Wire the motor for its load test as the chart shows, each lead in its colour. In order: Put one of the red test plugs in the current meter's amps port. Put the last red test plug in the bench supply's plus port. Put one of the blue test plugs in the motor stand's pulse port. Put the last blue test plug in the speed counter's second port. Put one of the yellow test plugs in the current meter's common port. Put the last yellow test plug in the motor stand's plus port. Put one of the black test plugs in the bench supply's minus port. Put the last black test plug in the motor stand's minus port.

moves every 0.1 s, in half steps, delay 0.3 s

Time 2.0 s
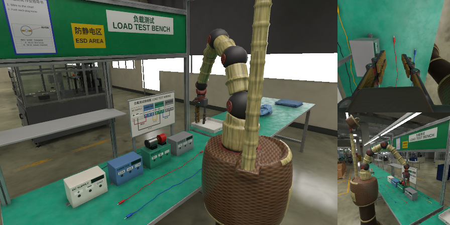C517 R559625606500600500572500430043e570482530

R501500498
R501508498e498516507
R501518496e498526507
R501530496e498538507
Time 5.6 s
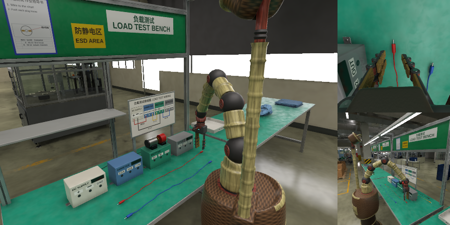C517 R559678605500600500572500430043e569535530

R504520501500500500483
R507542502
R506550500
R502536501
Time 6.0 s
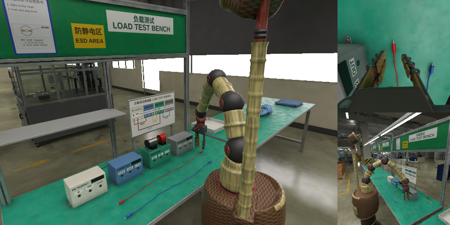C517 R559679606500600500572500430043e569535530

R501528498
R501522498
R501512498
R501506498500500500490
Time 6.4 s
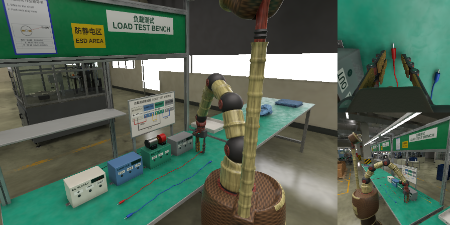C517 R560690606500600499572499430035e569541535

R501506498500500500490
R501506498502500499490
R501506496502500499481
hold
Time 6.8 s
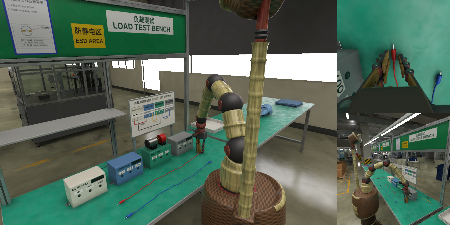C517 R560691606500600499572500430019e569543536

hold
hold
hold
hold
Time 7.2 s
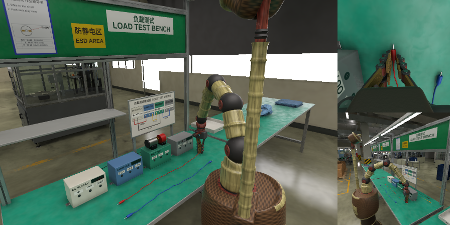C517 R560691606500600500572500430012e569542536

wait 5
R495474491500496500500
R486442481500492500500
R468412462500482500500
R448404438500472500500
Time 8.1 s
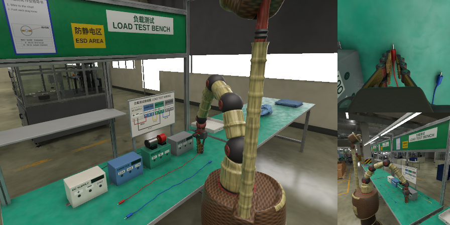C517 R560690606500600500572500431011e569541535

R428420426500466500500
R415444417498464501500
R407472413496464501500
R405486412498466501500
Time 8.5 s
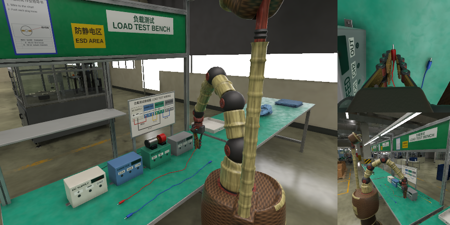C517 R551674597500600501582501442011e567531525

R403496408498466501500
R403498406498466501500
R401498407498468501500
R401498408499468502500
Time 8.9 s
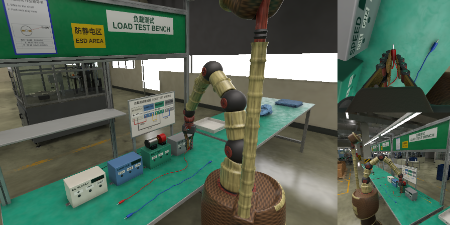C517 R529668577501600501595500468011e557522509

R401498408499466502500
R401498408497466503500
R401498408496466501500
R400496409498466501500
